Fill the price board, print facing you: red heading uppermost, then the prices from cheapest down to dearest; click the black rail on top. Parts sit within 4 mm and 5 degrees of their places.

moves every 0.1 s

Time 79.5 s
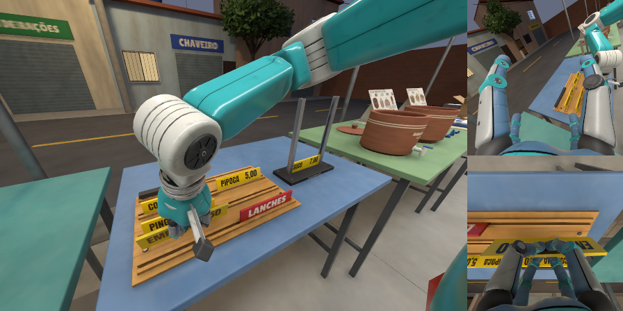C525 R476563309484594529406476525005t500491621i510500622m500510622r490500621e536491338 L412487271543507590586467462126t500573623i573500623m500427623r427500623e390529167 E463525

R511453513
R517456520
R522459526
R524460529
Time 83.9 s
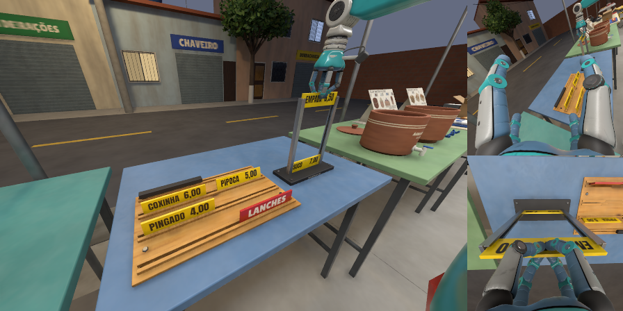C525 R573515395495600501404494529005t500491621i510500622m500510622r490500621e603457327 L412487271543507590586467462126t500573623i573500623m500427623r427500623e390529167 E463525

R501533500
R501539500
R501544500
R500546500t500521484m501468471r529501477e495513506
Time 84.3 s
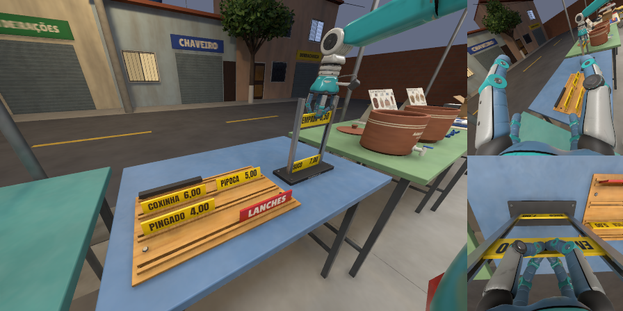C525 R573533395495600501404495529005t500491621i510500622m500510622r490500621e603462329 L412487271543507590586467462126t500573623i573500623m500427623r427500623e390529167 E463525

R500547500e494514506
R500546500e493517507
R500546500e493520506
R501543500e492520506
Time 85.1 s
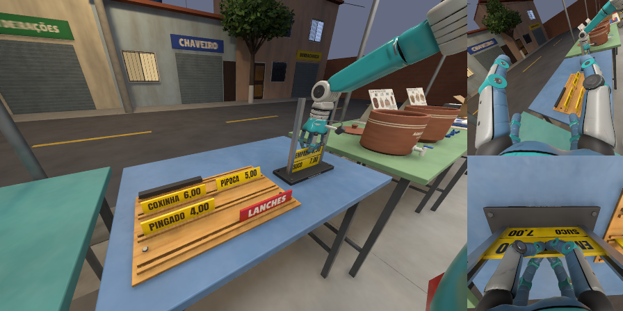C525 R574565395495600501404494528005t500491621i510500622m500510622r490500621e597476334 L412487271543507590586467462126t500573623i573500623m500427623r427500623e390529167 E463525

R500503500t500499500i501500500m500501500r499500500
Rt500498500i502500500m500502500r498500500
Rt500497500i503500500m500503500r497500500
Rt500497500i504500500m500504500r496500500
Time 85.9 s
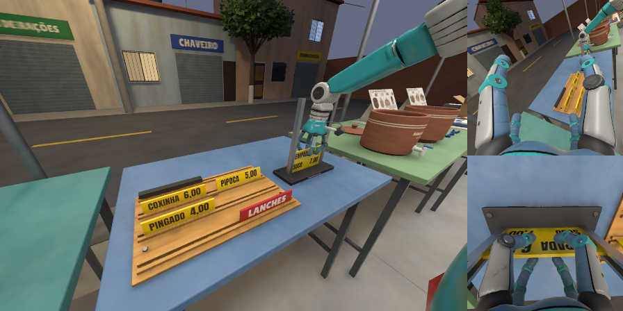C525 R573565395495600501404495529041t500471623i528500623m500526623r474500623e596477334 L412487271543507590586467462126t500573623i573500623m500427623r427500623e390529167 E463525

R501469499i501500500
R503461490501500500500t500501500
R509466475502500500500
R513478461503500499500
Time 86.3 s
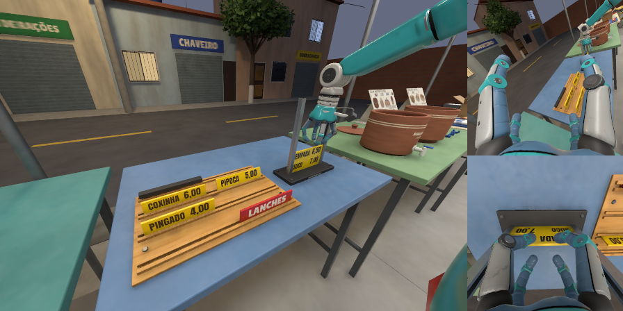C525 R576551389495600504404494528041t500472623i528500623m500527623r473500623e604467329 L412487271543507590586467462126t500573623i573500623m500427623r427500623e390529167 E463525

R513490452503501499500
R503500450504501500500
R487503452505500502500m500501500
R470504459506500503500
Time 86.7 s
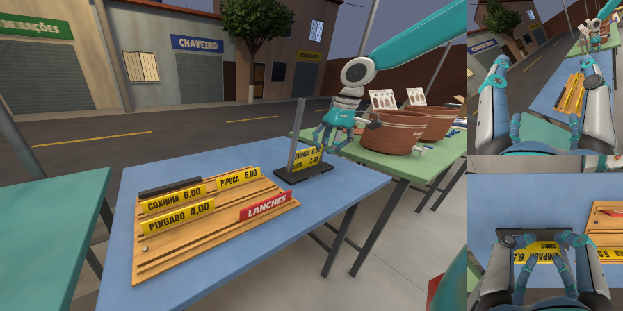C525 R574551368494599511405491529041t500472623i528500623m500527623r473500623e615458317 L412487271543507590586467462126t500573623i573500623m500427623r427500623e390529167 E463525

R459504467507500503500
R454505473507500504500
R453505475506500504500
R452504477506500504500e486510517
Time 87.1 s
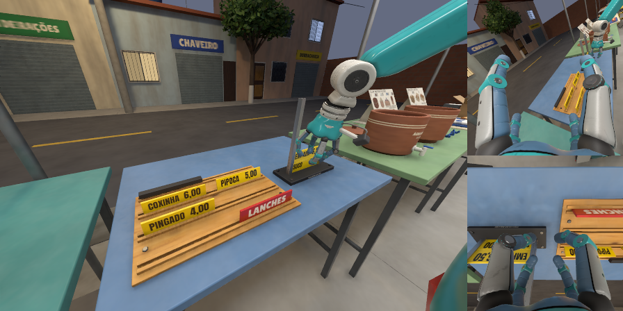C525 R554553357489597521405483527042t500472623i528500623m500528623r473500623e614459318 L412487271543507590586467462126t500573623i573500623m500427623r427500623e390529167 E463525

R450504480506500503500e481513522
R449503484505500503500e475517525
R449504487
R448502490501501501500
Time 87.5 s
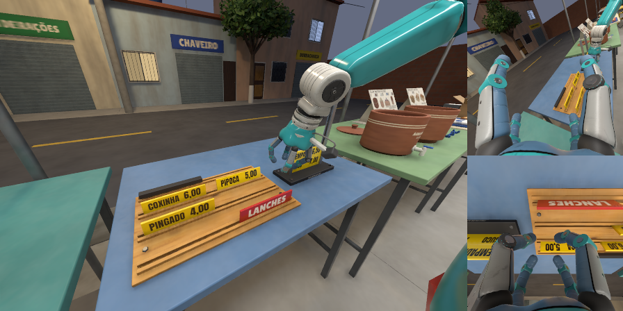C525 R532555350486595526406479526042t500472623i528500623m500528623r473500623e604466328 L412487271543507590586467462126t500573623i573500623m500427623r427500623e390529167 E463525

R447502492501500501500
R447502494502500501500
R447502495
R447502495501500501500e451515517
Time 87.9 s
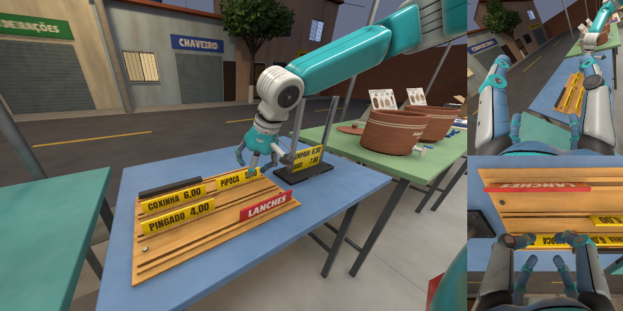C525 R509557348485595528406477526042t500472623i528500623m500528623r473500623e586476338 L412487271543507590586467462126t500573623i573500623m500427623r427500623e390529167 E463525

R446501495501500501500e450515513
R447501495502500501500e450516509
R447502494e450513506
R447502495501500501500
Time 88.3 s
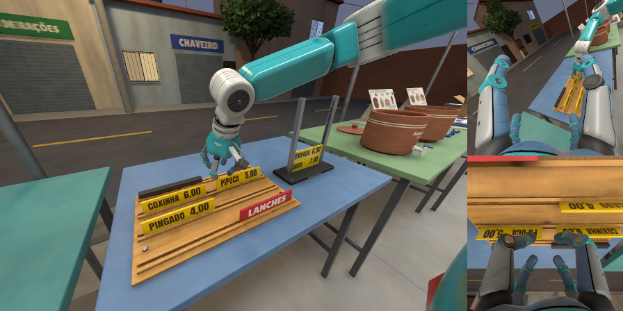C525 R486557346484594530406476525042t500472623i528500623m500528623r473500623e564481343 L412486271543507590586467462126t500573623i573500623m500427623r427500623e390529167 E463525

R447501495501500501500
R447501495502500501500
R448501494
R455501495501500501500
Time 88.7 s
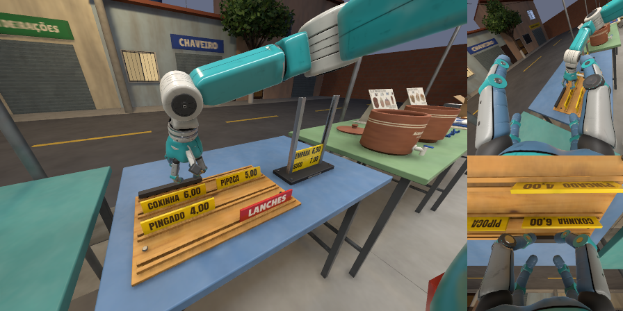C525 R464559344483593532407475525042t500472623i528500623m500528623r473500623e543486341 L412486271543507590586467462126t500573623i573500623m500427623r427500623e390529167 E463525

R465501496501500501500
R479500497
R492499498
hold
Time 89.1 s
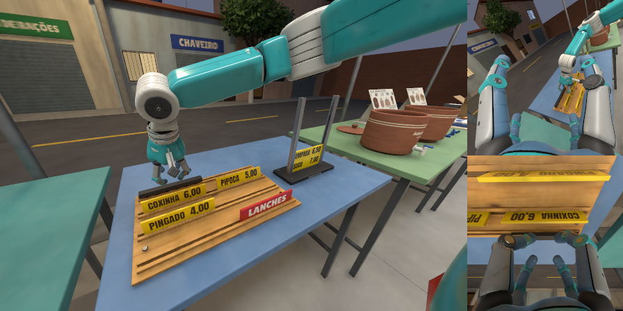C525 R456559343483593532407474525042t500472623i528500623m500528623r473500623e533488338 L412486271543507590586467462126t500573623i573500623m500427623r427500623e390529167 E463525

hold
hold
R501501499
R502513498
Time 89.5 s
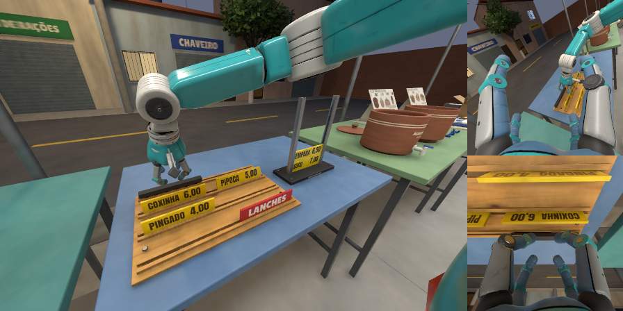C525 R456560343483593532407474525042t500472623i528500623m500528623r473500623e534488338 L412486271543507590586467462126t500573623i573500623m500427623r427500623e390529167 E463525

R503527496t500504500i497500500m500496500r504500500
R503532496t500505500i496500500e496518494
R502530497t500505500i496500500m500496500r504500500e497515494
R501524497t500505500i496500500m500495500r504500500
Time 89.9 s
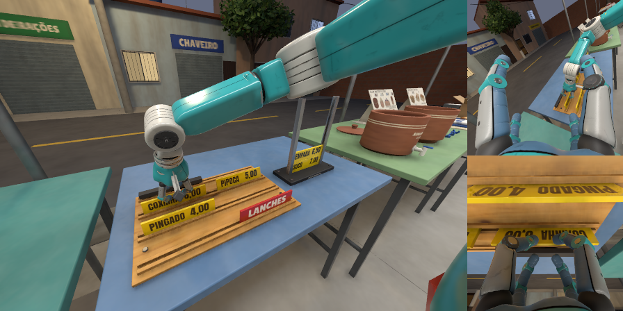C525 R457574342483593532407474525033t500478623i524500623m500524623r477500623e532495336 L412487271543507590586467462126t500573623i573500623m500427623r427500623e390529167 E463525

R502519497t500505500i496500500r504500500
R501509498t500505500i496500500m500495500r505500500
Rt500505500i496500500m500495500r505500500
Rt500505500i496500500m500495500r505500500
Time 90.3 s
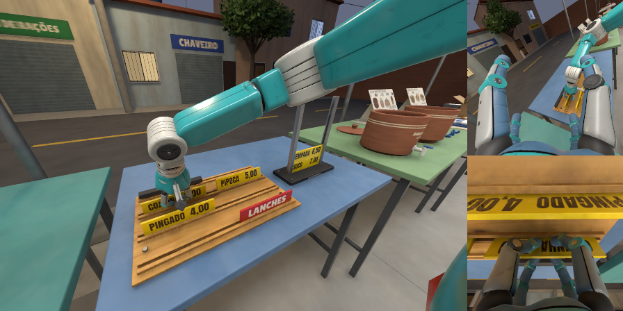C525 R457578341483593532407474525021t500484623i520500623m500518623r482500623e532499334 L412487271543507590586467462126t500573623i573500623m500427623r427500623e390529167 E463525

Rt500505500i496500500m500495500r505500500
Rt500505500i495500500m500495500r505500500
Rt500505500i495500500m500495500r505500500
Rt500505500i495500500m500495500r505500500
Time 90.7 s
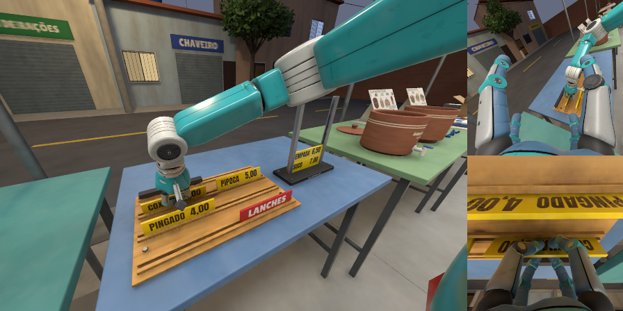C525 R457578341483593532407474525011t500489624i515500623m500514624r486500624e532499334 L412487271543507590586467462126t500573623i573500623m500427623r427500623e390529167 E463525

Rt500500499i495500500m500494500r500500499
Rt500499499i495500500m500500499r500500499
Ri495500500m500500499
Rt500508497i492500496m500489495r510500496
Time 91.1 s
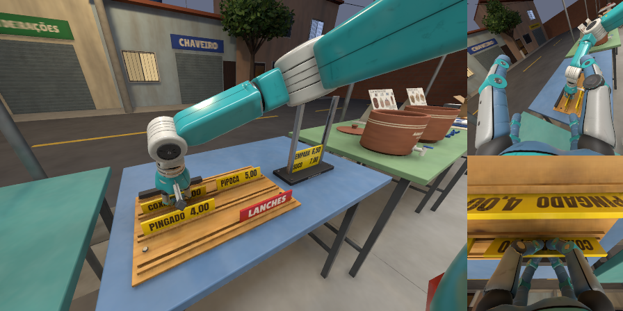C525 R457578341483593532407474525011t500488623i511500624m500513624r486500623e532499334 L412487271543507590586467462126t500573623i573500623m500427623r427500623e390529167 E463525

Rt500518490i478500484m500474484r524500485
R501496500t500525483i468500472m500464472r534500473
R501480500t500525481i465500468m500464468r535500471
R501462500i466500469m500465469r533500472
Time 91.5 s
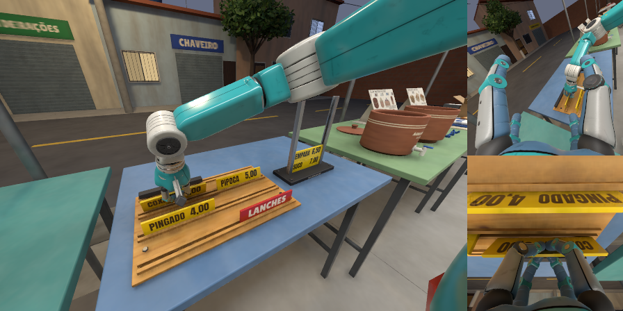C525 R457573341483593532407474525004t500492622i510500622m500509623r490500622e533497335 L412487271543507590586467462126t500573623i573500623m500427623r427500623e390529167 E463525

R504452500i467500470m500466470
R509450502r532500473e513469511
R518451507e521467512
R527453510
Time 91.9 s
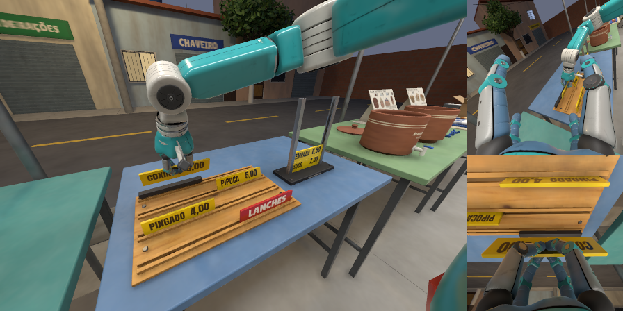C525 R463552343483593533407474525004t500492622i510500622m500509623r490500622e539484340 L412487271543507590586467462126t500573623i573500623m500427623r427500623e390529167 E463525

R533455513
R535457515499500499500
R535458515
R535458515
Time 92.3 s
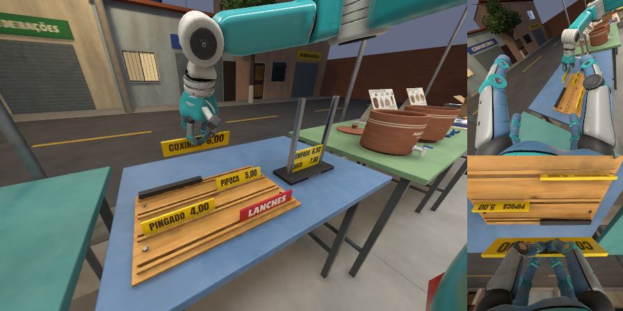C525 R477534350483593532407475525004t500492622i510500622m500509623r490500622e555473343 L412486271543507590586467462126t500573623i573500623m500427623r427500623e390529167 E463525

R535457516
R535458516m501466469
R535458515499500500500m501465469e537474492
R535458515m501465469
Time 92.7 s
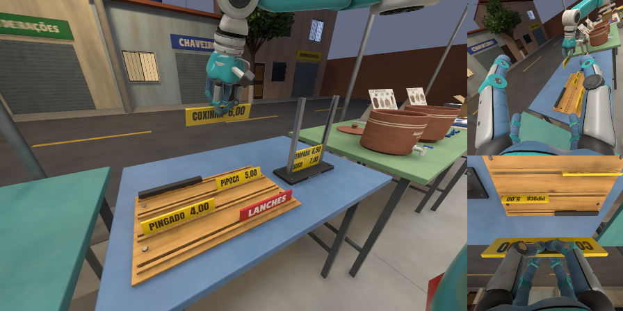C525 R492517357483594531407475525004t500492622i510500622m500509623r490500622e572462341 L412486271543507590586467462126t500573623i573500623m500427623r427500623e390529167 E463525

R537460516m501465469
R539462517500500499500m501465469
R541466518499500499500t501525481m502465469
R544471520499500499500t501525481m502465469
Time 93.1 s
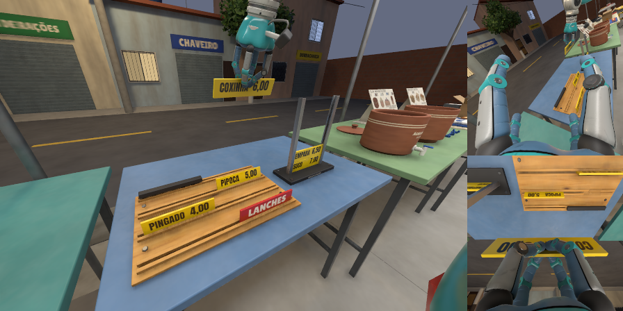C525 R509502365484594530406476525004t500492622i510500622m500509623r490500622e587455335 L412486271543507590586467462126t500573623i573500623m500427623r427500623e390529167 E463525

R547477522497500497500t501525481m502465469
R548482522495500496500t501525481m502465469
R549489523494500495500t501525481m502465469
R550494524494500495500t501525481m502465469
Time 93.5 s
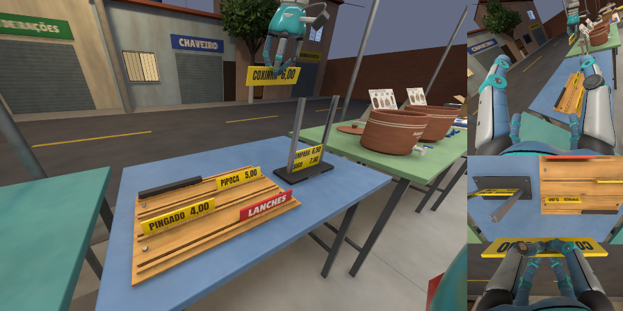C525 R530496375489597523405483527004t500492622i510500622m500509623r490500622e598453329 L412486271543507590586467462126t500573623i573500623m500427623r427500623e390529167 E463525

R550498524494500495500t501525481m502465469e514497490
R550500524495500495500t501525481i467500471m502465469e511497492
R550501524495500495500t501525481m502465469
R550503524495501494500t501525481m502465469
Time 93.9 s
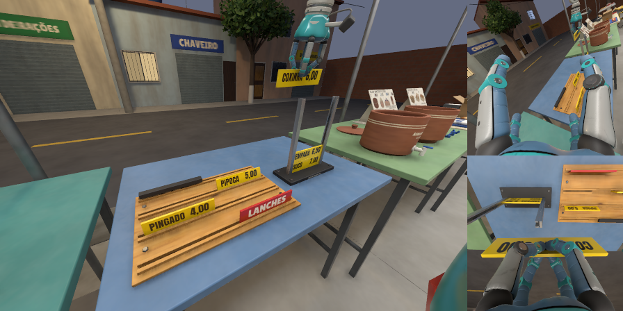C525 R552497385496599515404492528004t500492622i510500622m500509623r490500622e604453325 L412487271543507590586467462126t500573623i573500623m500427623r427500623e390529167 E463525

R550503524494501494500t501525481m503465469
R548503523495500495500t501525481m503465469r532500474
R540502519496500496500t501525481m503465469
R530501514497500497500t501525481m503465469
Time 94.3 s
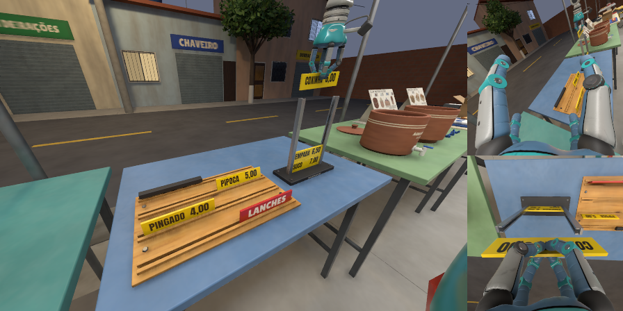C525 R570498394503600507404501529004t500492622i510500622m500509623r490500622e603454326 L412487271543507590586467462126t500573623i573500623m500427623r427500623e390529167 E463525

R516500507t501525481m503465469
Rt501525481m503465469
Rt501525481m503465469
Rt501525480m503465468
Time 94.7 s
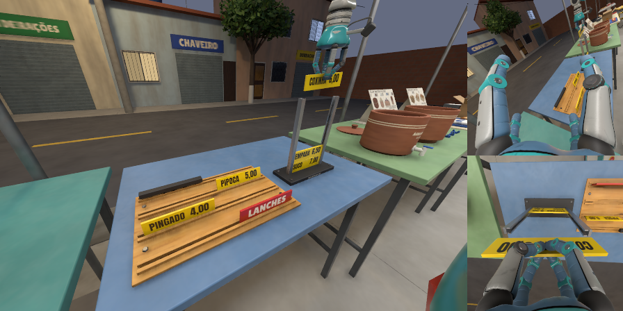C525 R573499395504600507404502528004t500492622i510500622m500509623r490500622e603455327 L412487271543507590586467462126t500573623i573500623m500427623r427500623e390529167 E463525

R500499500t501525480m503465468
R499505499501501498500t501525480m503465468
R499511498502501496500t501525480i467500470m503465468
R500514499t501525480m503465468
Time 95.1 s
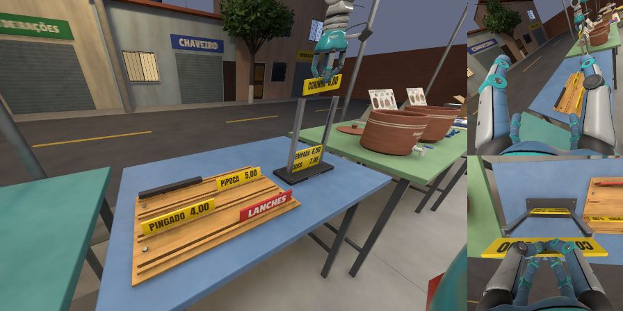C525 R573502395507599509404504529004t500492622i510500622m500509623r490500622e603455327 L412487271543507590586467462126t500573623i573500623m500427623r427500623e390529167 E463525

R501513499t501525480m503465468
R499511499t501525480m503465468
R497509498499500501500t501525480m503465468r531500475
R499508499498500504500t501525480m503465468
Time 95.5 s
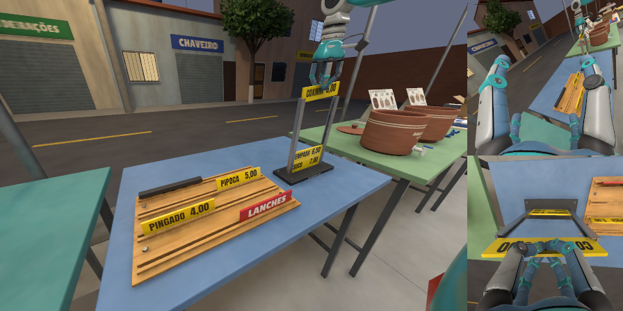C525 R572507395506599508405504530004t500492622i510500622m500509623r490500622e603456327 L412487271543507590586467462126t500573623i573500623m500427623r427500623e390529167 E463525

R501508500497500506500t501525480i468500472m503465468
R502513500497500506500t501525480m503465468
R502519501498500505500t502525480i467500471m503465468
R501526500t502525480i467500470m504465468
